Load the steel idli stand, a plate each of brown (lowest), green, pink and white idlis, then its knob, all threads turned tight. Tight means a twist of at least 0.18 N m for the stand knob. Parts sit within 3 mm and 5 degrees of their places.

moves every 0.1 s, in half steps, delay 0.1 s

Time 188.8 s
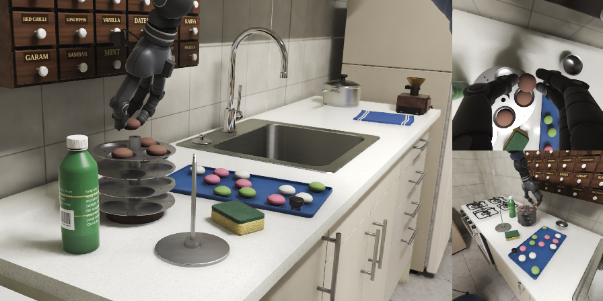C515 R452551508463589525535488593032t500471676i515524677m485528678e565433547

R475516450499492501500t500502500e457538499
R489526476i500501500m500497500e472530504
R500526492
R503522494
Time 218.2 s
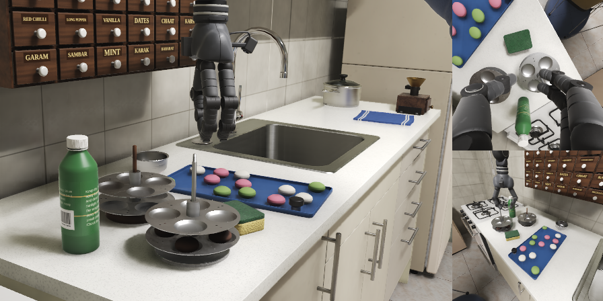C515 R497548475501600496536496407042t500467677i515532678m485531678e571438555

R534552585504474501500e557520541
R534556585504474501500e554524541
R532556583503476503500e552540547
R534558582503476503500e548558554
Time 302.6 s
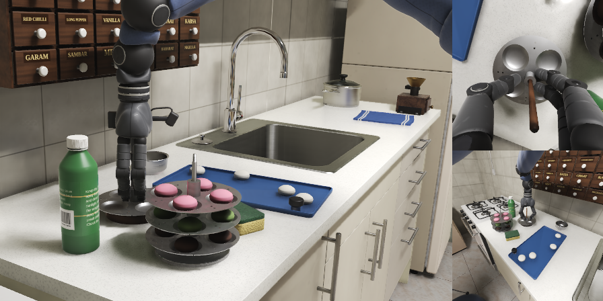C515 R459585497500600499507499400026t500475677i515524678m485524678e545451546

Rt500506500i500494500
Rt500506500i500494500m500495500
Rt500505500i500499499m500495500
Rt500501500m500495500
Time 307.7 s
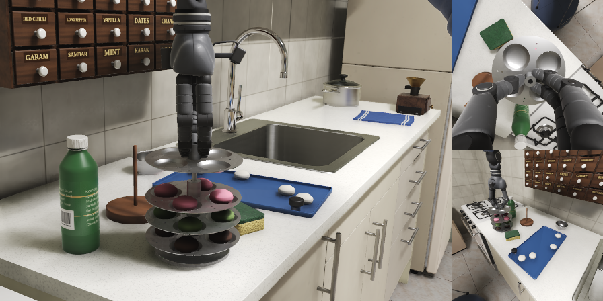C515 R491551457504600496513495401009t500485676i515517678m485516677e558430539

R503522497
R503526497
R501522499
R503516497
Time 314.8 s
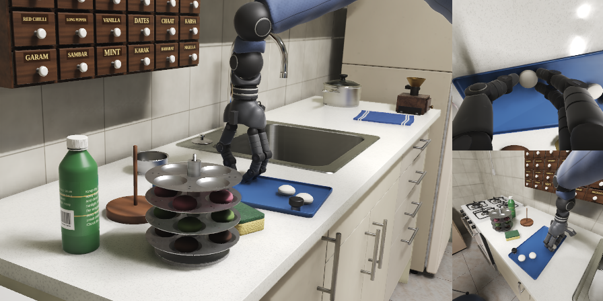C515 R513592556500600500580500440032t500472677i515526678m485526678e610461581

Ri500495498m500495498
R503494497i500494498m500494498
R500476494
R499454486m500494499
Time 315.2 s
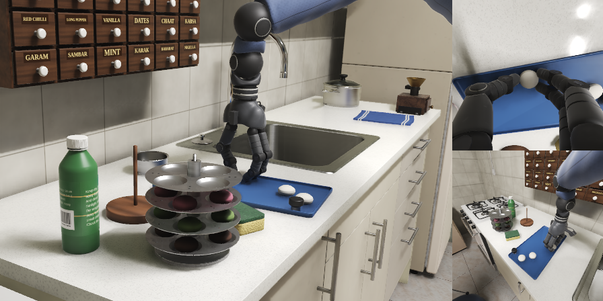C515 R513591556500600500580500440030t500474676i515526678m485527677e610461581

R491440459
R484436429
R477438409
R474440404
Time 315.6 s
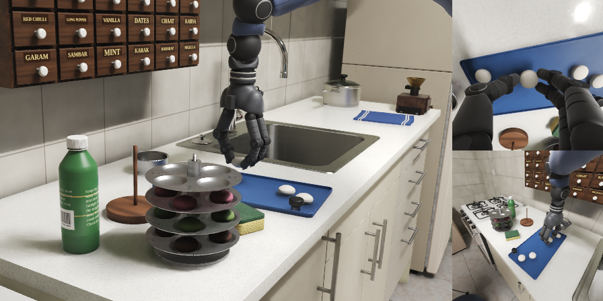C515 R510580547500600500580501440030t500474676i515526678m485527678e608454577

R475444402
R477446403
R477446403
R474444401
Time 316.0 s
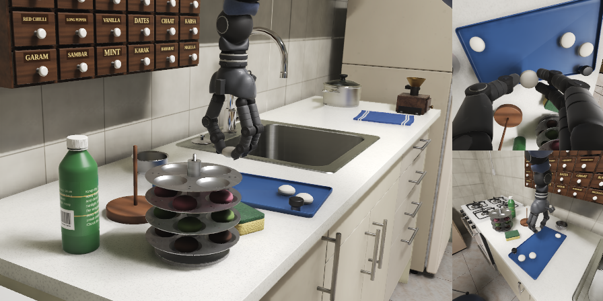C515 R505569527500600501580501440030t500474676i515526678m485527678e599442569

R475446399497498500500
R475446399
R474448401
R474448401
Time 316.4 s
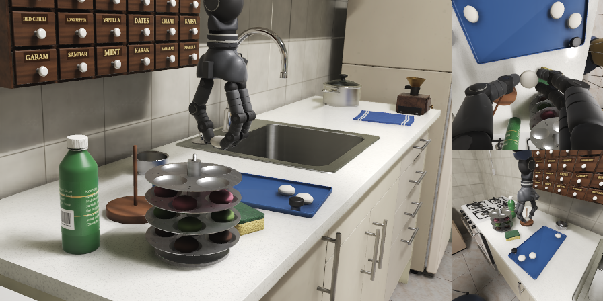C515 R499558506500600501581500441030t500474676i515526678m485527678e589431558

R475450399e454474456
R474454398e445498472
R472460397e435518482
R472462397e432518476
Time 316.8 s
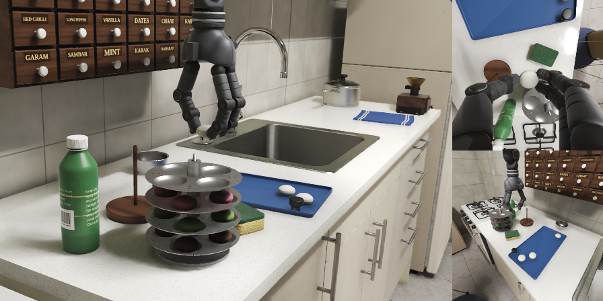C515 R493549486500600501581501441030t500474676i515526678m485527678e579424548

R474468395e433504461
R475474391e427510458
R473490389e423514454
R474508395e417528457
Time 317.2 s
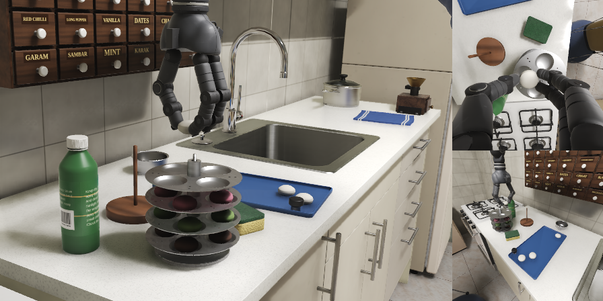C515 R487543464500600500581500441030t500474676i515526678m485527678e564425540

R479532419e422542473
R486552441e433548485
R493558469e453540492
R499550486e470530500
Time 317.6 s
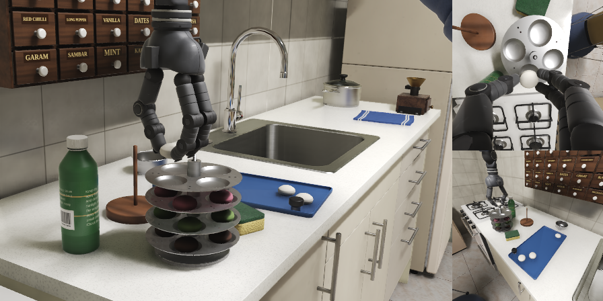C515 R482551448500600500581500441030t500474676i515526678m485527678e548431532

R504536496e483524506
R504524498e489520506
R503510497
R501502499
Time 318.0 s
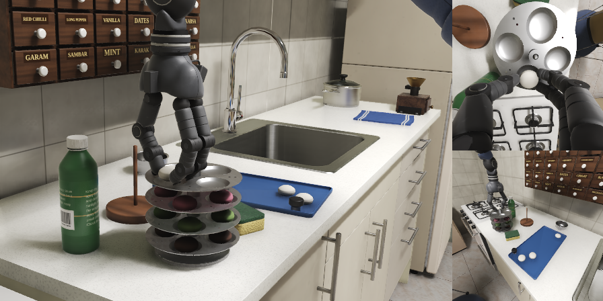C515 R482559448500600500581500441030t500474676i515526678m485527678e543435531

hold
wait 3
Rt500505499i500497499m500496499
Rt500501500i500499500m500499500
Rt500499500i500501500m500501500
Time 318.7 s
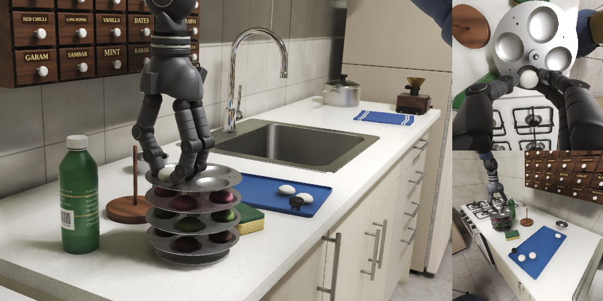C515 R482559448500600500581500441030t500474676i515526678m485527678e543436532

Rt500498500i500503500m500503500
Rt500496500i500504500m500504500
Ri500504500m500504500
Rt500497500i500502500m500502500
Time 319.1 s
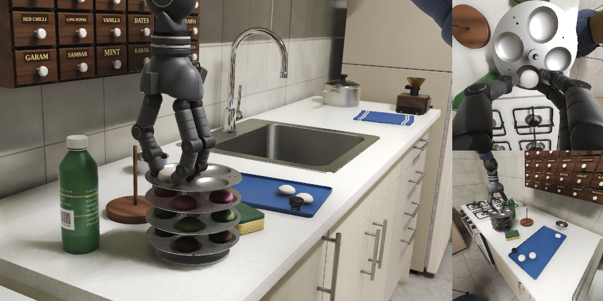C515 R482559448500600500581500441036t500471677i515529678m485529678e543436532

hold
R503490497
R503468497
R509446508500496500500t500499500
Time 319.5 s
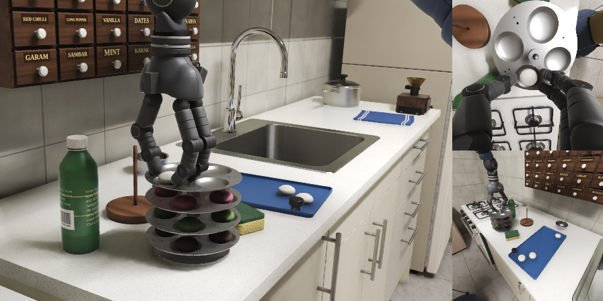C515 R482558448500600500581500441041t500468677i515531678m485531678e544436532

R524434533500492500500e550480529
R541444559500486500500t500499500e566490552
R558468579500482500500t500499500e574506570
R562494589501478499500e575520578
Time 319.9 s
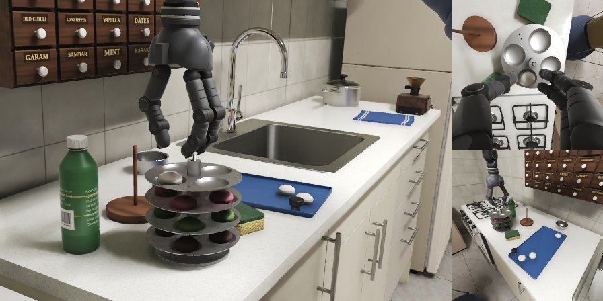C515 R486547454500600499584500445041t500467677i515531678m485531678e554431537

R563512592501478499500e573532580
R562524589501476499500e573538577
R564532587501476499500e580522564
R562536586503478500500e581522557
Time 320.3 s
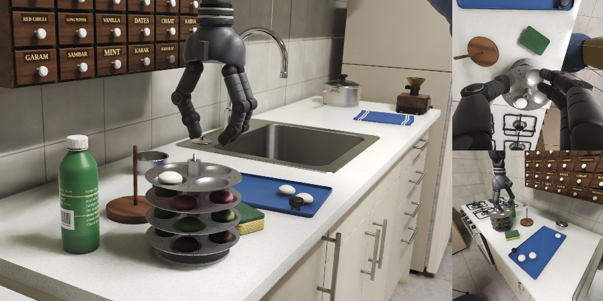C515 R499549474499600499591500460042t500467677i515531678m485531678e570437554

R561538585503478500500e579526556
R561544585501476499500e580528551
R558544585501476499500
R559546583503478500500
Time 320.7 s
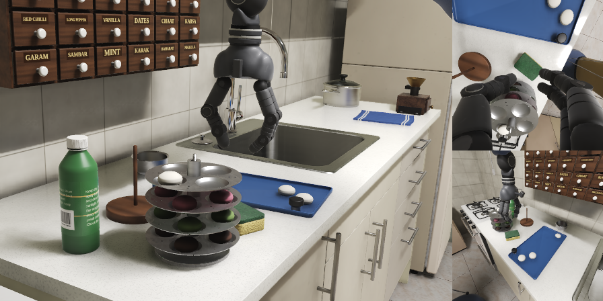C515 R512558492500600499597500476042t500467677i515531678m485531678e588441565

R558548582503478500500
R558548582503478500500
R558548582503476500500e583614567
R555546574503478500500e577620559
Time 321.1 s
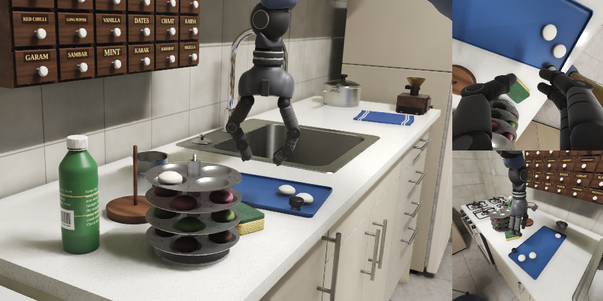C515 R524568510500600499600500492042t500467677i515531678m485531678e605456578

R544538556503484500500
R530528541503490500500
R526522534504492498500e536548517
R524524533503492500500e540530509
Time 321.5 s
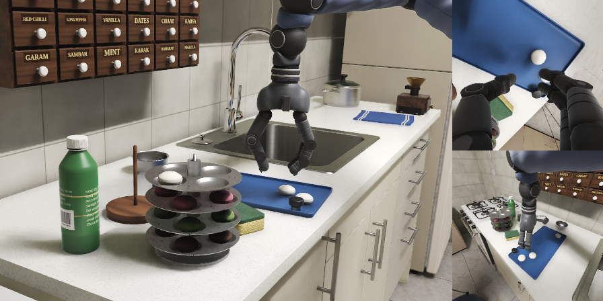C515 R533577523499600499600501504042t500467677i515531678m485531678e619478587

R524530533e541528508
R521532527501498499500e532534510
R513520515e516524506
Re507512504
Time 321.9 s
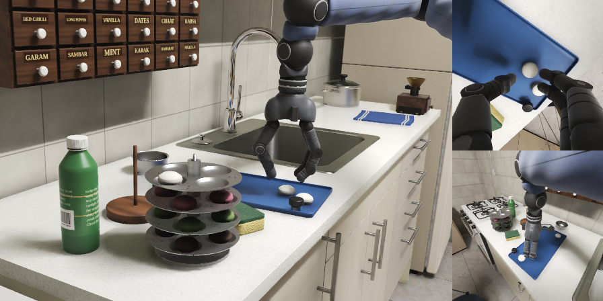C515 R538583530499600499600501508042t500467677i515531678m485531678e626484589

hold
hold
R501496499
Ri500501500m500501500
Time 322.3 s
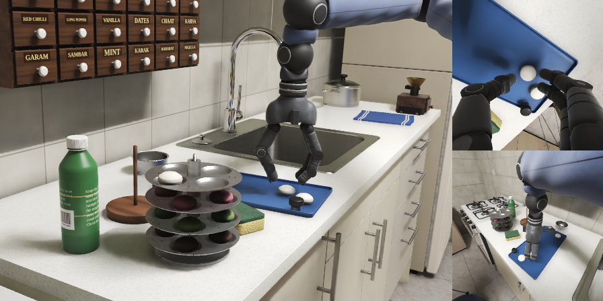C515 R538584530500600500600500508042t500467677i515531678m485531678e627484589

R500506497t500498500i500502500m500502500e506500503
R500518497e503482497
R501524499t500499500e501478496
R501524499e504484498
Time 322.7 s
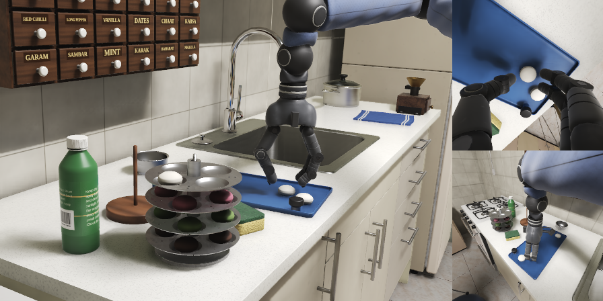C515 R538586531500600500600500508045t500465677i515533678m485533678e626481588

R501520499e501492499
R501514499e501490499
R500506497e503494500
R500500497e503500500
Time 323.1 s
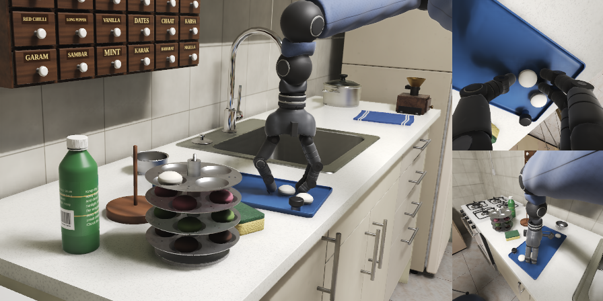C515 R538591531500600500600500508046t500465677i515533678m485533678e625476587

Re506508503
hold
Rt500501500i500499500m500499500
Rt500510500i500491500m500491500
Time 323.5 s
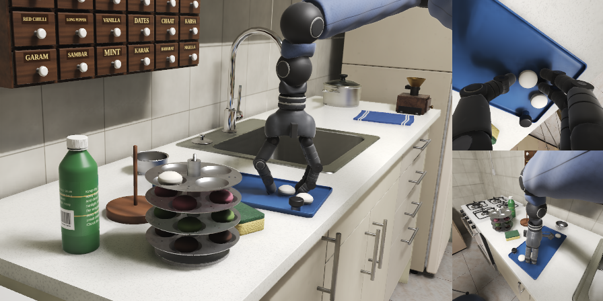C515 R538592531500600500600500508046t500465677i515533678m485533678e625475587

Rt500512500i500488500m500488500
Rt500511500i500488500m500488500
Rt500502499i500499499m500498499
Rt500505497i500498498m500497498
